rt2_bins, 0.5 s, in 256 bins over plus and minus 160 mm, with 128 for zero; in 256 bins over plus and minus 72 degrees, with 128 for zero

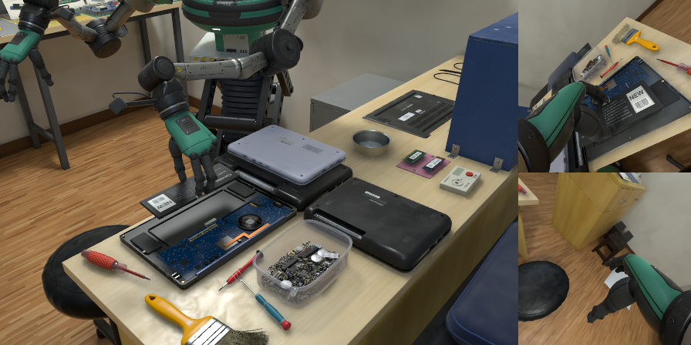R 440 -414 184, 1 0 -100, 97 -25 1, 96, tips 15 -12 123, 21 106 124, 4 106 125, -13 107 122, -28 104 102. L 634 74 92, -3 -3 -100, -52 -85 4, 50, tips 14 -14 125, 23 -78 126, 7 -81 126, -10 -43 57, -22 -42 52. Base. Camera 1368 399 584, -83 -21 -51, -23 97 -2

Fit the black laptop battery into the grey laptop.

0 128 128 128 128 128 128 0 128 128 128 128 128 128 128 128 128 128 128 128 128 128 128 128 125 120 128 128 128 162 128 128 128 128 128 128 128 128 128 128 128 128 128 128 128 128 128 128
